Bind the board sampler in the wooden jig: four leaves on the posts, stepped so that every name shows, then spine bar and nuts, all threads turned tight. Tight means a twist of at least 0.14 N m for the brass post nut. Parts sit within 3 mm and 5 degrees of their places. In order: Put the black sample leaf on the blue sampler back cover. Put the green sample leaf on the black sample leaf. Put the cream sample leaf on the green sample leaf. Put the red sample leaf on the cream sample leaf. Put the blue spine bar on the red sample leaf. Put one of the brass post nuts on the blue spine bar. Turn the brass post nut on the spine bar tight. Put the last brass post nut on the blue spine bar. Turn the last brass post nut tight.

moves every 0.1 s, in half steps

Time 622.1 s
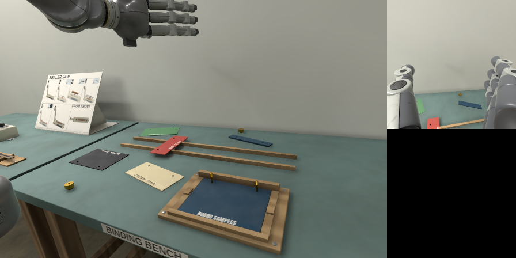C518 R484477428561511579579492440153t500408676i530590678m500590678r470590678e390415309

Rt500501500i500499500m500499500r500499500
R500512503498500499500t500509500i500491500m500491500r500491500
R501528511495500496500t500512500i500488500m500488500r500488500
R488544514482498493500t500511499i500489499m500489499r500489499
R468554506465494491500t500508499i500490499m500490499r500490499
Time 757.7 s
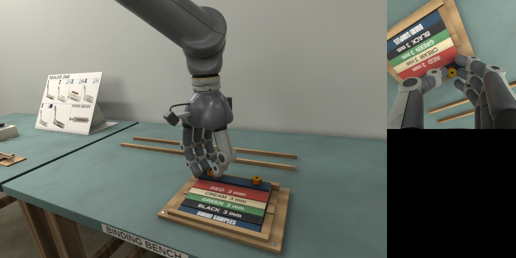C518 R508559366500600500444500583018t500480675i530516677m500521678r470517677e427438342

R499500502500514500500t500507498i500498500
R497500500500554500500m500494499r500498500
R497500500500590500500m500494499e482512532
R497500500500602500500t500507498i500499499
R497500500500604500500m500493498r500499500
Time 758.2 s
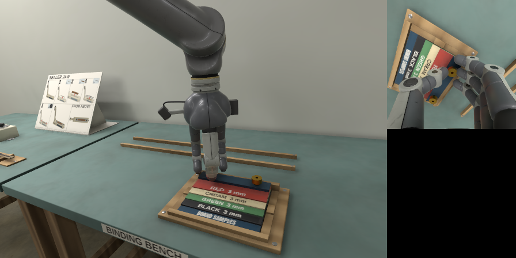C518 R507559366500600500508500600016t500481675i530514677m500521678r470515677e424440348

R497500500500604500500i500499500r500499500e479524540
R497502500500606500500
R497502500500604500500i500499500m500492498r500499500
R499500502500604500500e477532544
R499502502500604500500
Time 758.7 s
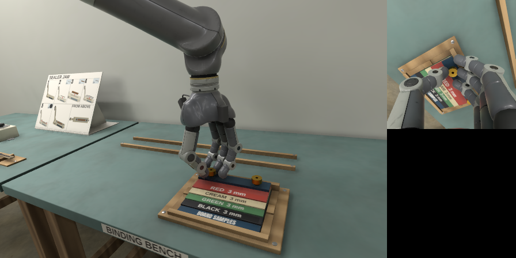C518 R507559366500600500585500553016t500482675i530513677m500521678r470514677e418447359

R499502502500604500500t500505498
R500502500500604500500t500504499m500493498e482546545
R500502500500604500500i500501500r500501500
R502500501500604500500t500503499
R500500500500604500500m500493498e487556542
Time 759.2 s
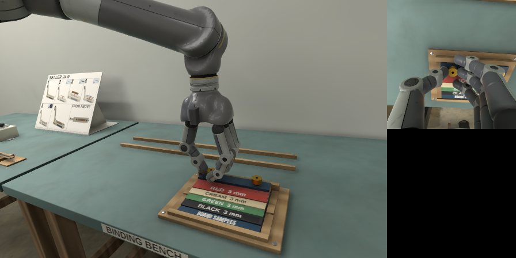C518 R507559367500600500585500448016t500482675i530513676m500522678r470514677e413459371

R502502501500604500500i500501501m500492498
R502502501500604500500t500503499
R502500501502604501500e494560532
R502502501500602500500m500493498
R502502501499602502500
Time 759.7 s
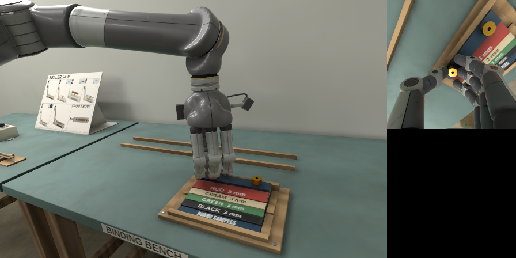C518 R507559367500600500501500400017t500482675i530514677m500522679r470514677e410476381

R502500501502604501500t500502500m500494498r500501501
R501502498500604500500e503568521
R500502500500604500500t500501500
R503502500500604500500i500501500m500495498r500501500
R501500498502604501500t500501500m500495499
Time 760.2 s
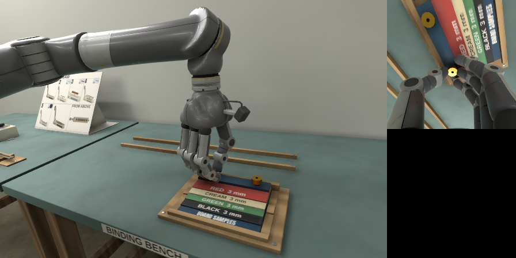C518 R508559367500600500416500446017t500481676i530515677m500521678r470516677e411494386

R501500498500604500500i500502500m500496499r500501500e509564508
R500502497500604500500t500500499
R500502497500604500500t500501499
R501502496502598501500
R501502496502580501500t500504499i500499500m500495499r500499500
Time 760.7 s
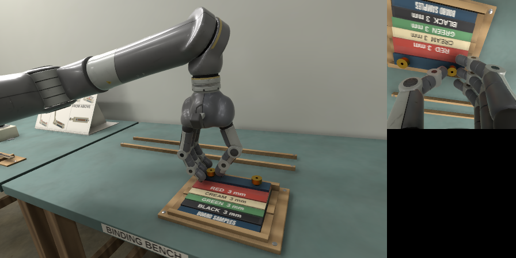C518 R508559367500600500405500532018t500480676i530516677m500521678r470516677e413510387

R501500496500558500500t500503499m500496499e514536496
R498500499500532500500t500501500i500499500m500499500r500499500
R497500500500514500500t500498500i500502500m500501500r500502500
Rt500497500i500504500m500503500r500504500
Rt500496500i500505500m500504500r500505500
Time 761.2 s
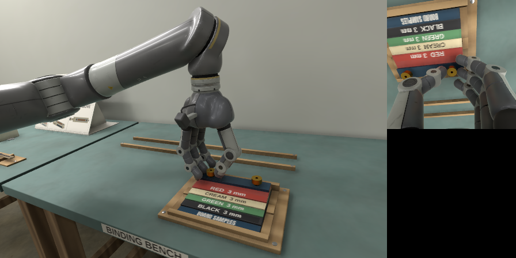C518 R508559366501600500419501558022t500478676i530518677m500523679r470518677e414516387

Rt500495500i500506500m500504500r500506500
R499500502m500501500
Ri500504501r500504501
R500500500500476500500
R500498500500434500500
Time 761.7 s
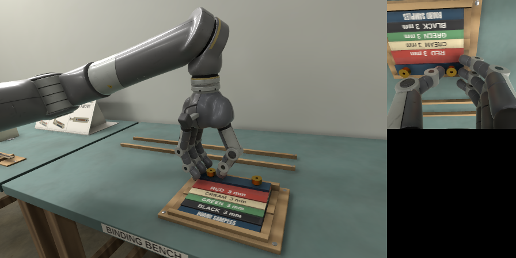C518 R507559366500600500411500546028t500473676i530524678m500524679r470524678e414515387

R497496500500404500500
R497496500500396500500
R500498500500396500500e493440496
R500500500500396500500
R500500500498394499500
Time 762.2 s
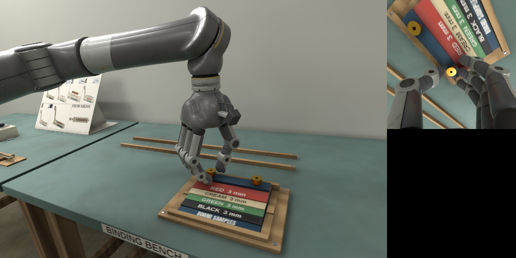C518 R507559366500600500414500449028t500473676i530524678m500524679r470524678e411497386

R500498500498396499500
R500498500500396500500e493438486
R500498500500396500500
R500500500500396500500e499440480
R500500500500396500500
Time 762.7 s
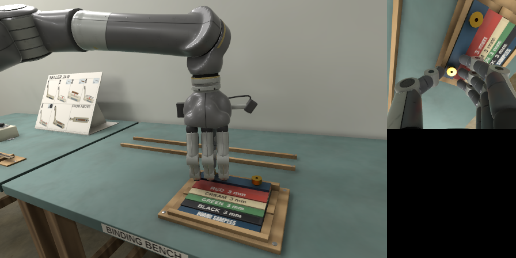C518 R507559366499600500488500401028t500473676i530524678m500524679r470524678e411479382

R500498500501396498500e503442476
R500498500501396498500
R500500500500396500500
R500498500500396500500
R500498500500396500500e509450465
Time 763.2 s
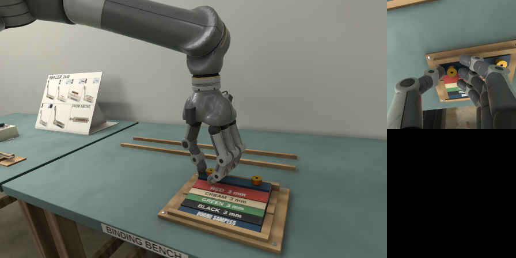C518 R507559367499600500584501446028t500473676i530524678m500524679r470524678e413462373

R500498500498396499500
R500500503500396500500
R500498500500396500500e516456458
R500498500501396498500
R499500502500396500500
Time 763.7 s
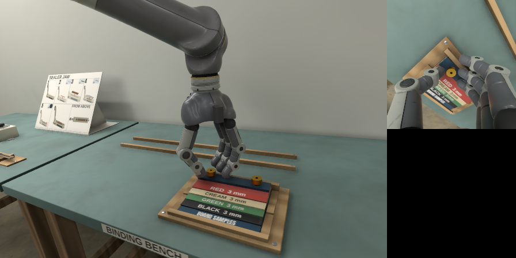C518 R507559367500600500594500534028t500473676i530524678m500524679r470524678e417449361

R500500500500398500500e520468462
R500500500500396500500
R498498499500396500500
R498498499500396500500e519478463
R500500500500396500500
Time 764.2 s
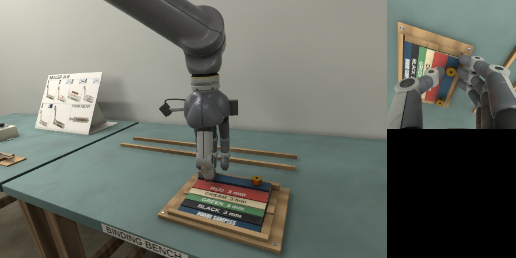C518 R507559367500600500510500599028t500473676i530524678m500524679r470524678e423441350

R499502502500396500500
R500502500500408500500t500506500i500494500m500494500r500495500
R500502500500428500500
R500500500500452500500t500506500i500494500m500494500r500494500e506498490
R501500498500474500500t500502499i500500499m500499499r500500499
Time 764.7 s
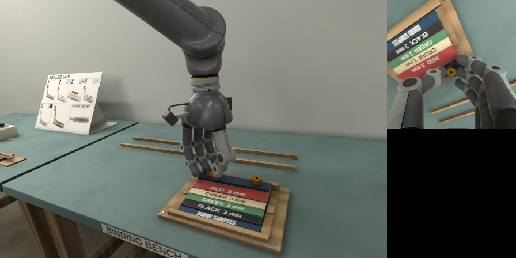C518 R507559367500600500446500584019t500477676i530519678m500520679r470520678e427438342

R500500500500488500500t500504498i500500499m500498499r500499499
Rt500507497i500498499m500496498r500498499
Rt500509496i500497499r500497499
R500500500t500509497i500496499m500494498r500496499
hold
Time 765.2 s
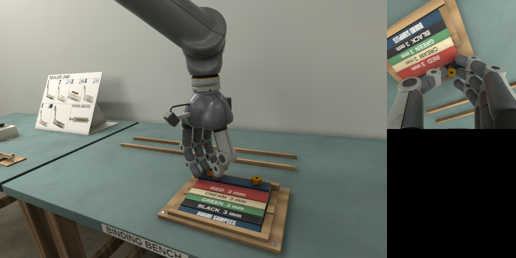C518 R508559366500600500442500581017t500479675i530516677m500520678r470516677e427438342

R500500500500524500500t500513495i500495499m500491497r500495499
R498500499500566500500t500518493i500493498m500488496r500493498
R498500499500594500500m500487496
R496498499500602500500t500518493i500495498m500485495r500495498e478516537
R496500499500602500500i500497499m500483495r500497499
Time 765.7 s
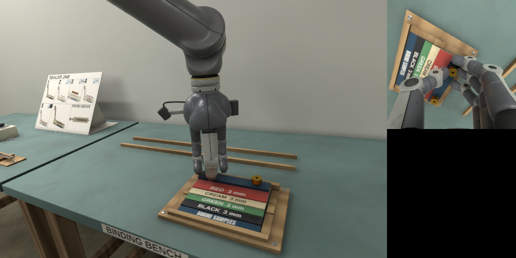C518 R507559366500600500511500599015t500484674i530508675m500521679r470509675e424440348

R496500502500602500500i500497499m500482493
R496500502500602500500m500481493r500498500e477524541
R496502502499602502500m500480493
R496502502499602502500
R497502503500602500500t500514494i500499500m500478492r500499500e477534544
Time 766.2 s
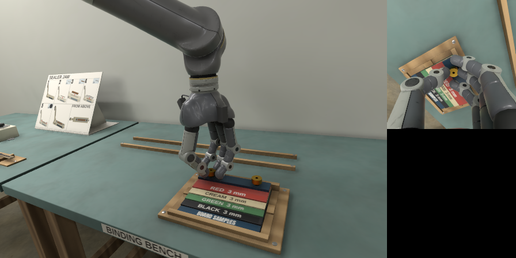C518 R506559366500600500589500545014t500485674i530506674m500523680r470507674e418447358

R497502503500602500500
R497502503500600500500
R500502503500600500500e482550545
R500502503499602502500
R500502503499602502500
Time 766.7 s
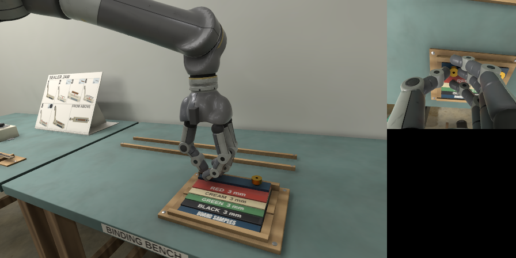C518 R506559367500600500587500451014t500486674i530505674m500523680r470506674e412459371

R500502503500602500500t500513495i500499500m500476491r500499500
R500502503500602500500e491560537
R502504501500602500500
R502504501502602501500
R503504500502602501500e500562527
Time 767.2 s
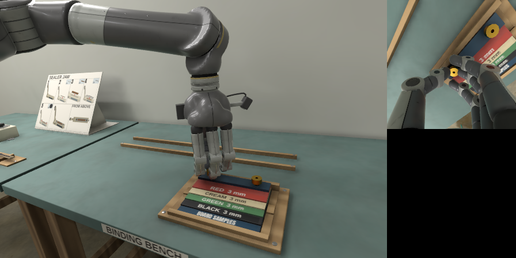C518 R507559368500600500506500400014t500486674i530505674m500523680r470505674e410474380

R503504500500594500500
R500504500499582502500
R500504500502566501500
R501504498502548501500m500475491
R500504500500528500500
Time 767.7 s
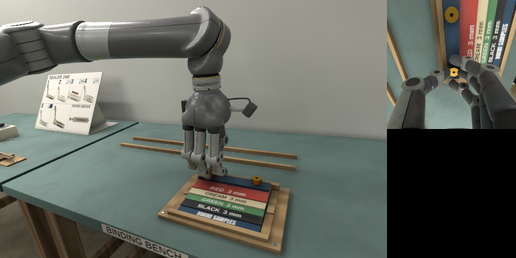C518 R508559368500600500445500416014t500486674i530505674m500523680r470505674e411486384

hold
R499504502500502503500
R499504502500500503500
hold
R498502499500522500500t500513495m500474490r500499500e500522506
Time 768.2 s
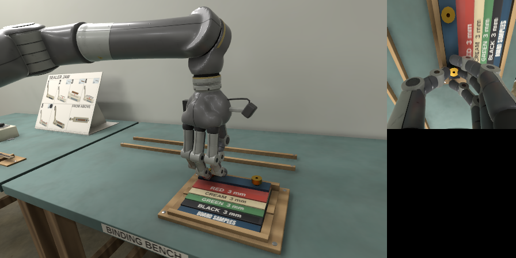C518 R508559368500600500443500418014t500486674i530505674m500523680r470505674e411487384

R501504498500562500500
R501504498500582500500
R501504498502580501500
R501504498502566501500
R500504497500548500500
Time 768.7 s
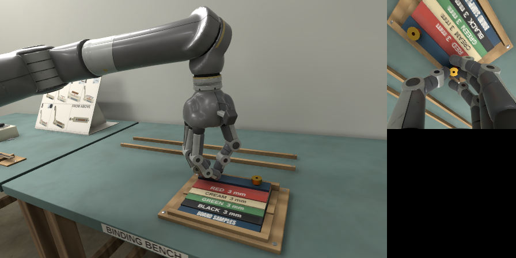C518 R509559367500600500405500469014t500485675i530505674m500523680r470504674e412499386

R498504499500530500500e503526503
hold
hold
R501504498
hold
R498504499500516503500
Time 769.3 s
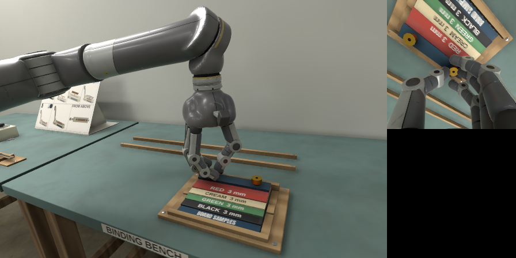C518 R508559367501600500401501483014t500485675i530505674m500522680r470504674e412502387

R500504497500542503500
R501504496500552500500
R500504497500542500500i500499500m500474489
R500504497502526501500
R500504497502512501500
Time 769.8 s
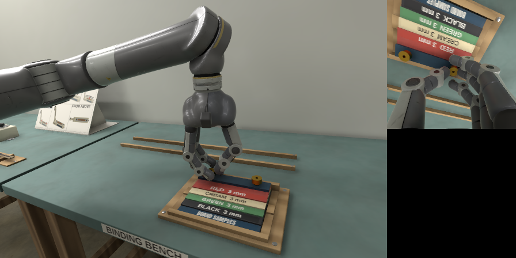C518 R508559367500600500402500518014t500485675i530504674m500522680r470504674e413507387

hold
R500504500499502502500
hold
hold
R500504497502528501500
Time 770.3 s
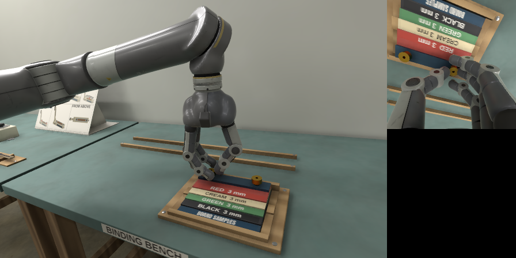C518 R508559367500600500402500522014t500485675i530504674m500522680r470504674e413507387

R498504496502554501500
R498504496500550500500
R498506496499536502500
R500506494499520502500
hold
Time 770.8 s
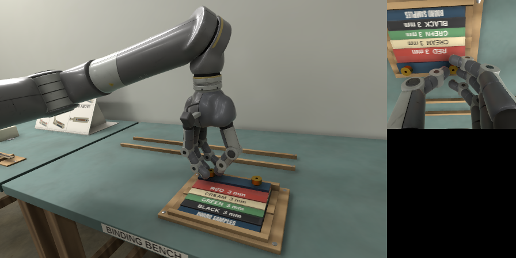C518 R509559367501600500415501553013t500484675i530504674m500521679r470504674e414513387

hold
R498504493t500510496m500481493
R495502493t500503499m500493498
R494502495t500499500i500501500m500501500r500501500
Rt500498500i500502500m500502500r500502500
R495502496t500498499i500504500m500504500r500504500
R493500499t500497499i500505500m500504499r500505500
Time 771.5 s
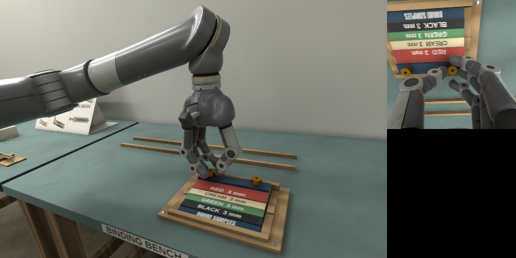C518 R508559367501600500415501553019t500480676i530505674m500523679r470506674e414513387

R494496500t500491499i500516502m500508499r500515502e500502500
R498488499t500491499i500516503m500504499r500516503
R500474497t500492500i500514503m500501500r500513503
R500456500t500498500i500508502m500498500r500508502
R496434502503498500500
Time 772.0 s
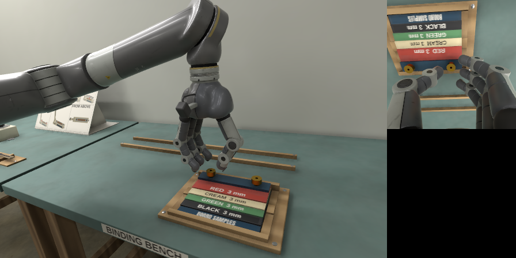C518 R507553367500600500415500553034t500470675i530523677m500527678r470523677e414509387

R491416508504494498500t500496501i500508501m500504500r500508501
R473408522510486495500t500487501i500515501m500513500r500515501
R454410537515478492500t500479500i500522500m500521500r500522500
R439420548519472487500i500518500
R430432556523466486500
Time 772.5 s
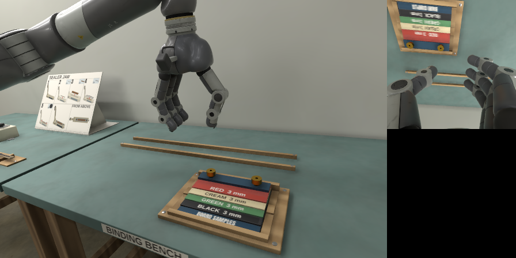C518 R498529375506599512408501538066t500455676i530544678m500544678r470544678e401489387

R423448563523462483500t500495500
R419458565524460479500
R415468570525460474500r500501500
R413474570524460473500e389520491
R411482571523460470500
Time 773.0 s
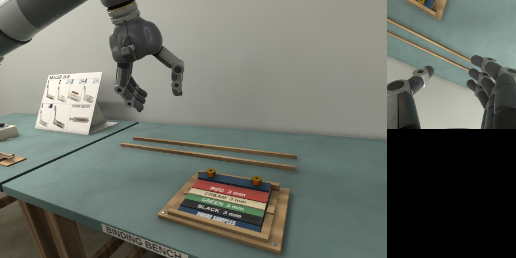C518 R475517394518590539402519503075t500450676i530548678m500548678r470548678e371486385

R413486573523462467500
R413492573522464466500
R414500571520466465500
R423504563519470466500
R436508553516476469500
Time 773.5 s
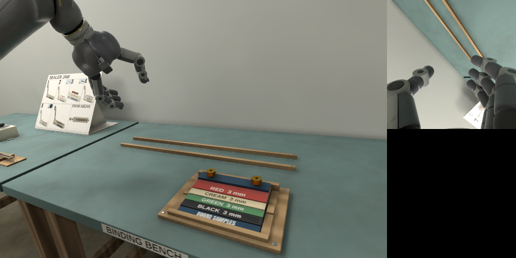C518 R452515414529572563417552479075t500450676i530548678m500548678r470548678e343508379

R456512538511482478500e465590480
R472514523506490487500
R489510509504496495500
R499504502
hold
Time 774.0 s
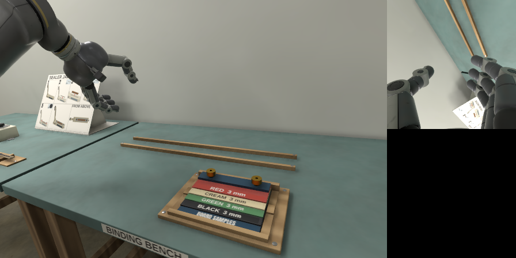C518 R444518420531564570426563475075t500450676i530548678m500548678r470548678e338523375

hold
R500500500
hold
hold
hold
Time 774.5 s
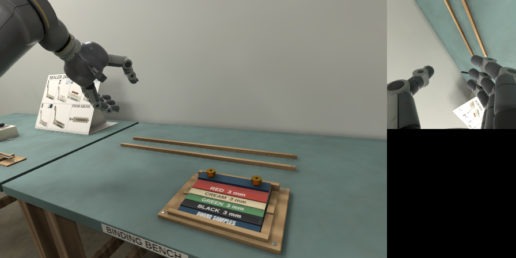C518 R445518420531564570426563475075t500450676i530548678m500548678r470548678e338523375

hold
hold
hold
hold
hold
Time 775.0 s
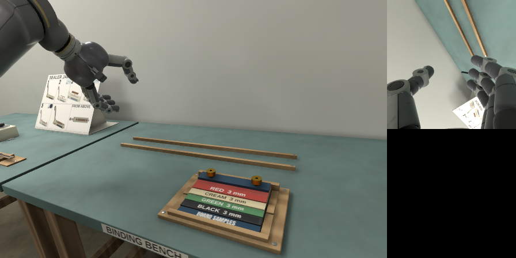C518 R445518420531564570426562475075t500450676i530548678m500548678r470548678e338523376

done
